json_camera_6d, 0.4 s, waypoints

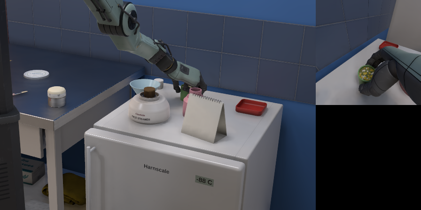R 117 -58 2007, 3 60 80, 99 8 -9, 53, tips 21 19 149, 31 91 150, 8 91 150, -13 51 68. Base. Camera 731, 3 -93 -37
{"arm": {"position": [0.117, -0.058, 2.007], "rotation": [0.115, -0.798, 0.591, 0.993, 0.077, -0.089], "gripper": 0.053, "thumb": [0.021, 0.019, 0.149], "index": [0.031, 0.091, 0.150], "middle": [0.008, 0.091, 0.150], "ring": [-0.013, 0.051, 0.068]}, "base": [0.000, 0.000, 0.000]}

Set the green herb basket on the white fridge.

{"arm": {"position": [0.118, -0.089, 1.994], "rotation": [0.112, -0.799, 0.590, 0.993, 0.074, -0.088], "gripper": 0.071, "thumb": [0.020, 0.010, 0.149], "index": [0.031, 0.101, 0.150], "middle": [0.008, 0.101, 0.150], "ring": [-0.013, 0.049, 0.075]}, "base": [0.000, 0.000, 0.000]}
